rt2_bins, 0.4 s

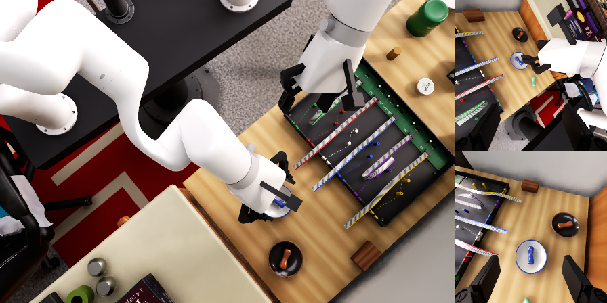R 609 35 134, 60 25 -76, 39 -92 0, 89. L 483 174 247, 33 -58 -74, -41 -80 44, 89. Camera 537 -49 928, -9 7 -99, 57 82 0

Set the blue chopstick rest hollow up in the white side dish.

1 128 128 128 128 128 128 1 128 128 128 128 128 128 0
